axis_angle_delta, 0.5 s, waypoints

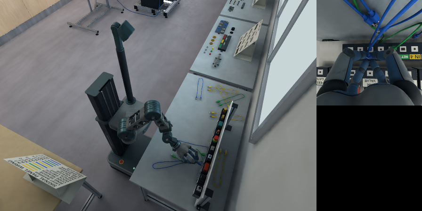R 605 -78 98, 87 -7 -49, 40 68 62, 15, tips 0 -20 158, 20 0 157, 0 14 155, -14 0 155. Base. Camera 589 -611 1385, -27 53 -81, 90 44 -1

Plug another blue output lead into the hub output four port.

position: 1.5 -7.9 -2.5; rotation: 0.10 0.98 -0.16 9.7; gripper: 1.2; thumb: 0.0 0.3 -0.2; index: -0.6 0.0 -0.3; middle: 0.0 -0.1 0.0; ring: 0.0 0.0 0.0
base: 0.0 0.0 0.0
